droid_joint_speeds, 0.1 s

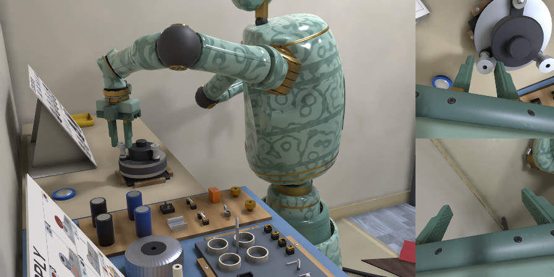R joints 57 22 123 126 83 131 -22, 34 -523 752, -2 -1 -100, 0 100 -1, 110. L joints 127 41 -120 103 132 -88 149, 515 217 928, 0 0 -100, -93 37 0, 33. Torso joints 237. Base. Camera 269 1375 1328, 1 -95 -32, -100 0 -3

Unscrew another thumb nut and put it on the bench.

[0.00, 0.00, 0.00, 0.00, 0.00, 0.00, 0.00, 0.00, -0.03, 0.02, 0.04, 0.01, 0.00, -0.04, -0.14, 0.66, 0.001, 0.000, 0.000, 0.00]
